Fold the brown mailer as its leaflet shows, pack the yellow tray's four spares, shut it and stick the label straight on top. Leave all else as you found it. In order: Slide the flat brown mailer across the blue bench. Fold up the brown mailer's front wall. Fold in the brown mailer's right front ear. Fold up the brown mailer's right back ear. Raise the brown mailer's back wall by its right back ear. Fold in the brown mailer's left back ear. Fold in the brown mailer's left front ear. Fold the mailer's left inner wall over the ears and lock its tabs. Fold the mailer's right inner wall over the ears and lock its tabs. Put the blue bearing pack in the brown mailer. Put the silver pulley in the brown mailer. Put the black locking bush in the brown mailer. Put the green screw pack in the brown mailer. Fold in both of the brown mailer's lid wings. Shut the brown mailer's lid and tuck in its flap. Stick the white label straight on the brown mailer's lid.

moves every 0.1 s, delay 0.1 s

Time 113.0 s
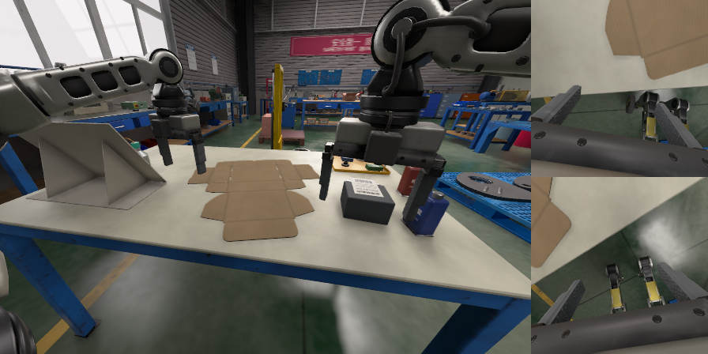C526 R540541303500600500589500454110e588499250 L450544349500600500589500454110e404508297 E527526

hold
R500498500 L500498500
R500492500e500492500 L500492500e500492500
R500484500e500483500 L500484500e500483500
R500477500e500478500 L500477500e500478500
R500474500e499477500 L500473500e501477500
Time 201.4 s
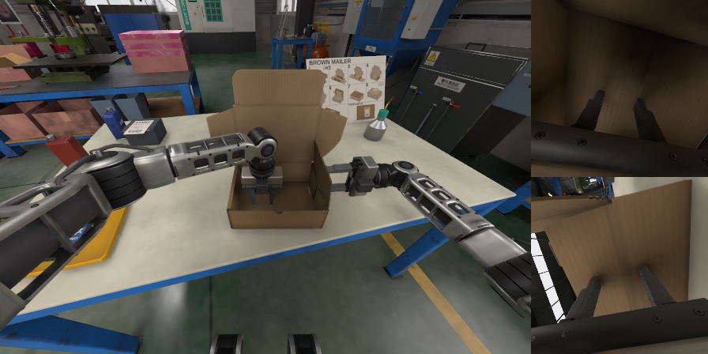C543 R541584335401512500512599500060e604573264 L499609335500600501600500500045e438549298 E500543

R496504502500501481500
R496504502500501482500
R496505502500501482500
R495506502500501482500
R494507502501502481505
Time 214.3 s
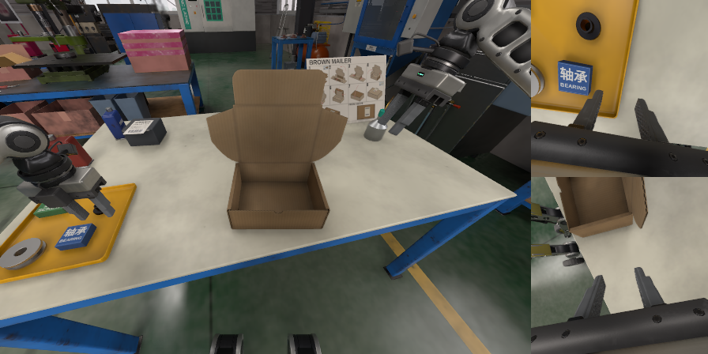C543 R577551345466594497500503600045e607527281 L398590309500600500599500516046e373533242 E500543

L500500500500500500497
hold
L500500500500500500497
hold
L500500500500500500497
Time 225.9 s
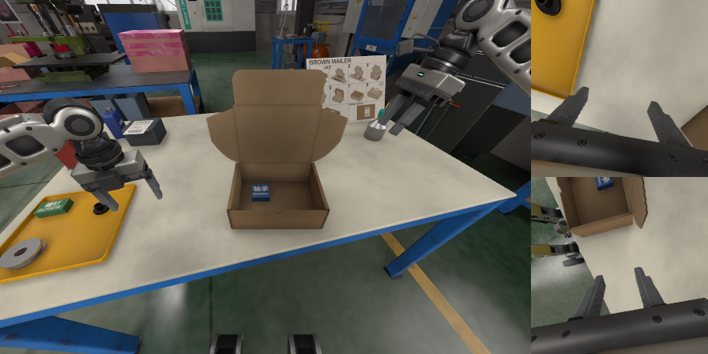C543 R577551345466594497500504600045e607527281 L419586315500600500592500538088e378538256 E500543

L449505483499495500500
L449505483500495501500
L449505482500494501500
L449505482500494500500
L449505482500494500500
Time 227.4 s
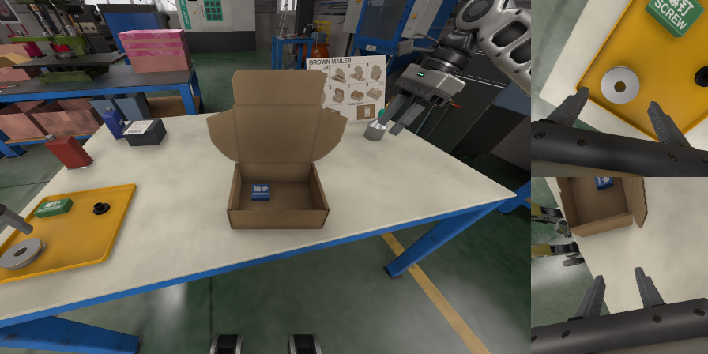C543 R577551345466594497500503600045e607527281 L352593292500600500579500561088e371525224 E500543

L501543501
L501542500
L501526500
L501512500
L500504500
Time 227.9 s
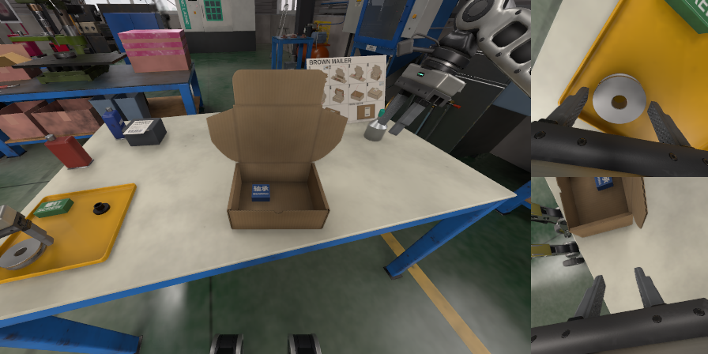C543 R577551345466594497500503600045e607527281 L353608293500600500580500561088e371528227 E500543

hold
L500499500500500500460
L500499500500500500460
L500500500500500500460
L500500500500500500490
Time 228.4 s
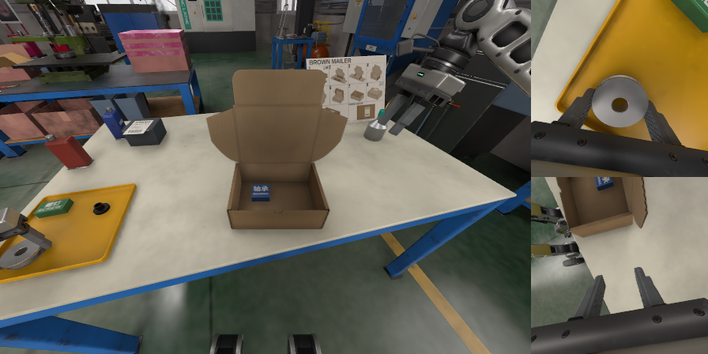C543 R577551345466594497500504600045e607527281 L353609293500600500580500561072e371528228 E500543

L500499500500500500490
L500499500500500500490
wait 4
L502477501
L507456502500501500500e499493488
L523458504500503500500e500496489
L540473508500505500500
L550485510499505500500
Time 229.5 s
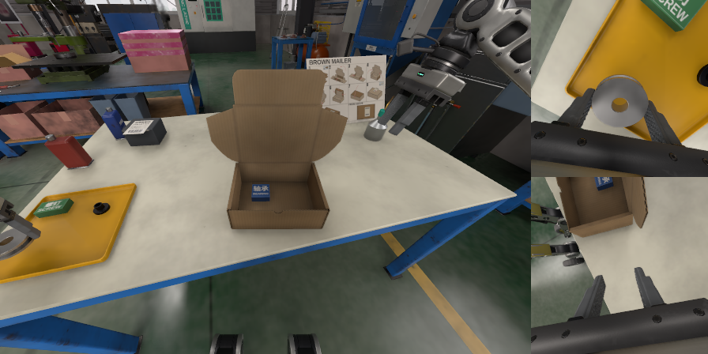C543 R577551345466594497500503600045e607527282 L357595294500600501581500559072e371526224 E500543

L554491511500506499500
L555494511500506499500
L555494511500506500500
L555494511500506500500
L555494511500506499500
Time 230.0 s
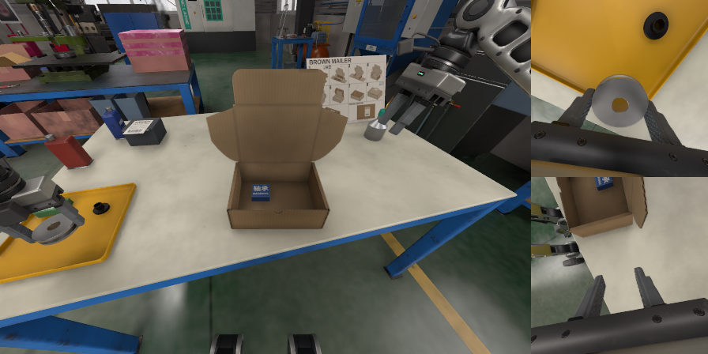C543 R577551345466594497500504600045e607527282 L386590299499600500587500550072e371528229 E500543

L554494511500506499500
L554493511500506500500e506512535
L555494511500506500500e509513538
L555494511500506499500e513513541
L554494511499506499500e517511544
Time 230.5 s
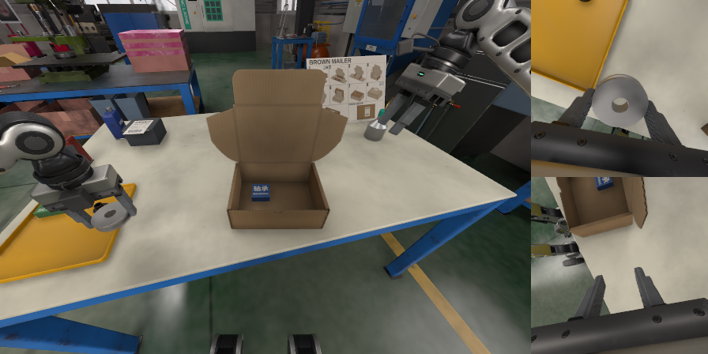C543 R577551345466594497500503600045e607527281 L419587306500600500592500539072e376537251 E500543

L554493511500506500500
L555494511500506500500
L555494511500506500500
L554495511500506500500
L554496511500506499500
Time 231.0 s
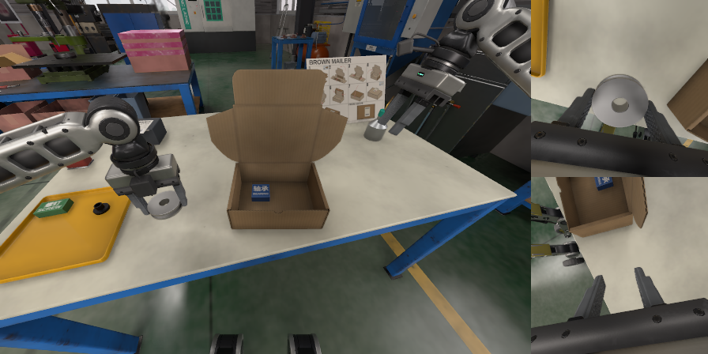C543 R577551345466594497500503600045e607527281 L448583311499600500596501528072e391542275 E500543

L555496511500506499500e540502537
L555497511501506499500e540490534
L555499511501506500500e543489531
L554500511500506500500e546494527
L555500511500506499500
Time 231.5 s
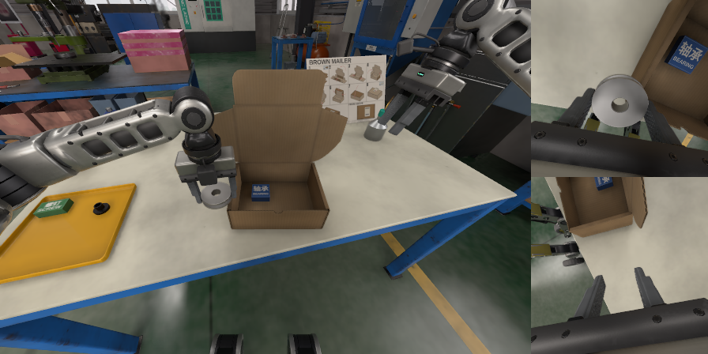C543 R577551345466594497500503600045e607527281 L478582317499600500598501517072e414539293 E500543

L555500511500507499500
L555500511501507500500
L554500511501506500500
L554501511500506499500
L552505510500506499500
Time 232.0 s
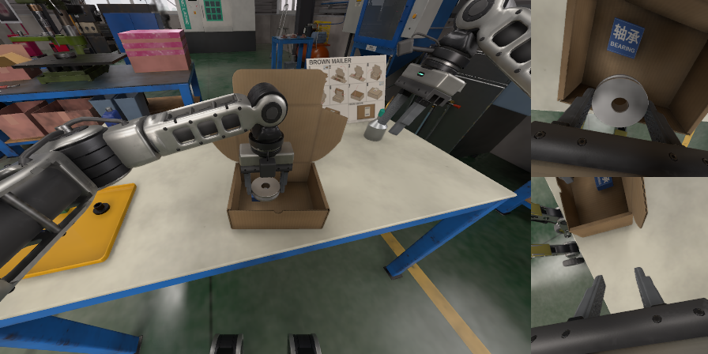C543 R577551345466594497500503600045e607527281 L508582323499600500600501506072e443538300 E500543

L538522508501504500500
L521541505501502500500
L507551503e507522495
L501549501e502525494
L500537500
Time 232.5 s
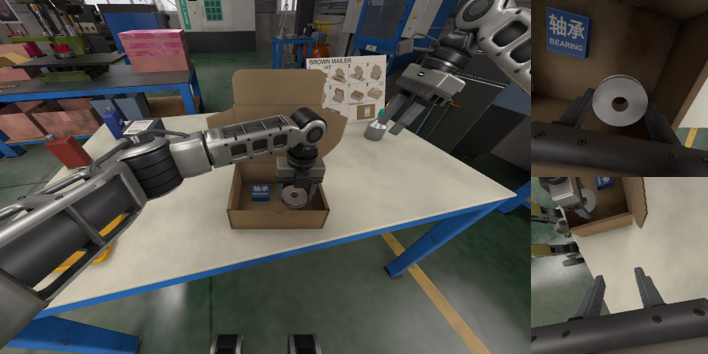C543 R577551345466594497500503600045e607527281 L522597326499600500600501500072e455544299 E500543

L499524500
L499511500
hold
hold
hold
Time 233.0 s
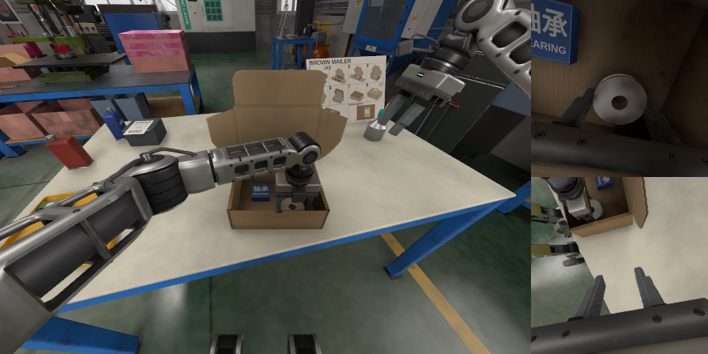C543 R577551345466594497500503600045e607527282 L522608326500600500600500500072e456550297 E500543

L499506500500500500513
hold
hold
hold
L500495500
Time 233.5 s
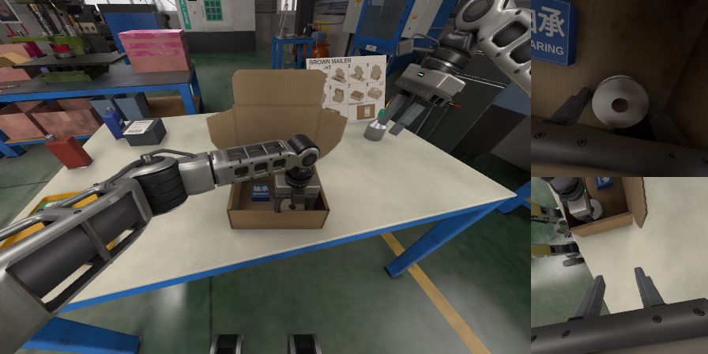C543 R577551345466594497500503600045e607527281 L522609326500600500600500500085e456551297 E500543

L500476500
L499455500
L497445500
L492448500
L475464500499499500500e476482505
